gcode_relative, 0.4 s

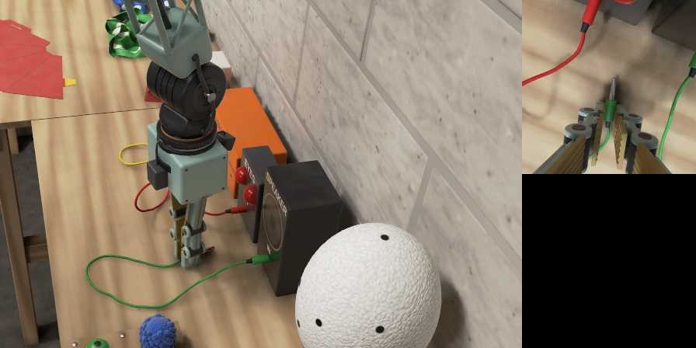R 697 318 24, 3 1 -100, 24 -97 0, 12. Camera 464 -554 912, 29 73 -62, 95 -31 9

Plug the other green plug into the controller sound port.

G91 G1 X0.3 Y0.9 Z5.2 A0.0 B0.0 C0.0 S0.0
